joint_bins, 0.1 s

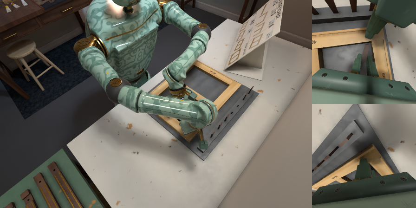R joints 114 15 -91 43 -115 119 13, 687 -152 40, -16 17 -97, -43 -90 -9, 0. L joints 109 -6 -87 74 -144 94 33, 621 -127 27, 43 -15 -89, -35 -94 -1, 16. Torso joints 131. Base. Camera 835 -447 688, -44 36 -82, 70 71 -7

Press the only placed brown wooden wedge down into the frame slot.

128 128 128 128 128 128 128 0 128 127 128 126 128 127 127 0 128 128 128 128
